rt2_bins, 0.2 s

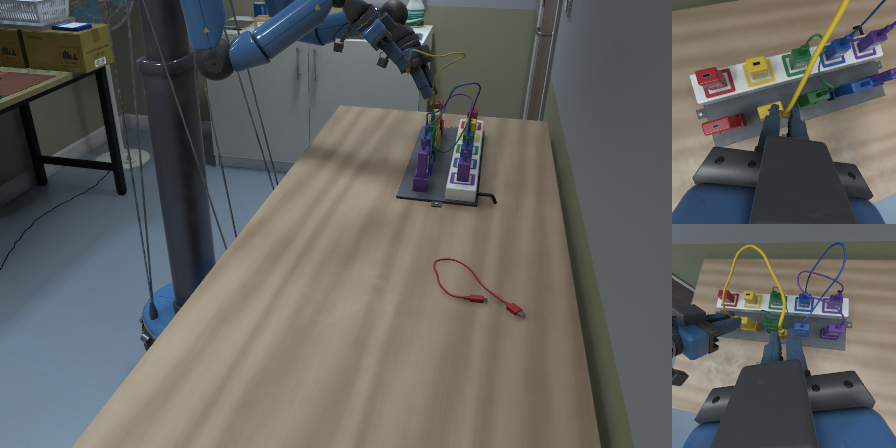R 529 -65 1119, 66 18 -73, 26 -96 0, 12. L 584 89 1008, 51 -26 -82, -43 -90 2, 16. Base. Camera 726 -1523 1478, -21 85 -48, 97 24 0

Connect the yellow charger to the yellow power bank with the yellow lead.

0 148 146 106 128 126 123 255 158 132 124 128 127 155 255 128 128 128
